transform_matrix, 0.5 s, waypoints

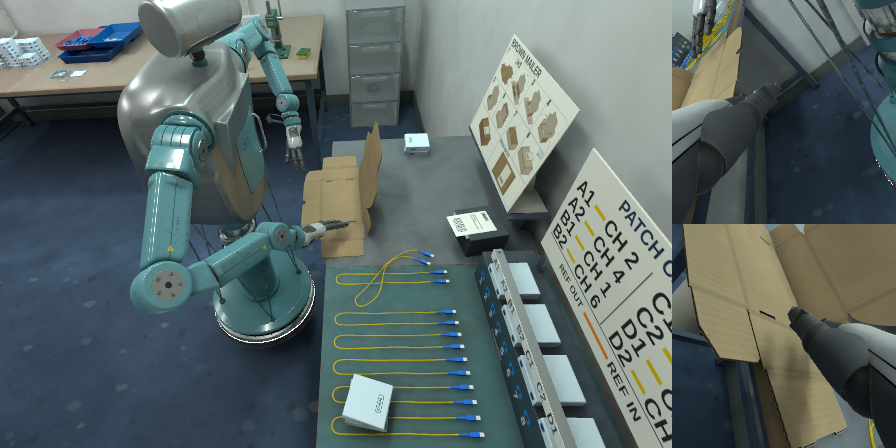R 341 -221 800, 21 2 -98, 67 73 16, 30, tips 55 104 74, 27 143 97, 5 154 102. L 215 265 766, 4 -4 -100, -27 96 -5, 29, tips 56 -104 74, 27 -143 97, 4 -153 102. Base. Camera 456 -878 1621, -7 68 -73, 100 2 -7
right matrix: -0.715 0.666 0.211 0.341 0.685 0.728 0.023 -0.221 -0.138 0.161 -0.977 0.800; gripper: 0.030; thumb: 0.055 0.104 0.074; index: 0.027 0.143 0.097; middle: 0.005 0.154 0.102
left matrix: -0.963 -0.266 0.038 0.215 -0.268 0.963 -0.041 0.265 -0.026 -0.050 -0.998 0.766; gripper: 0.029; thumb: 0.056 -0.104 0.074; index: 0.027 -0.143 0.097; middle: 0.004 -0.153 0.102
base: 0.000 0.000 0.000

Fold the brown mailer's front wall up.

right matrix: -0.862 0.482 0.160 0.368 0.491 0.871 0.025 -0.192 -0.127 0.100 -0.987 0.817; gripper: 0.029; middle: 0.005 0.153 0.103
left matrix: -0.938 -0.344 0.033 0.190 -0.344 0.939 0.010 0.205 -0.034 -0.001 -0.999 0.769; gripper: 0.028; thumb: 0.055 -0.104 0.074; middle: 0.005 -0.153 0.103
base: 0.000 0.000 0.001
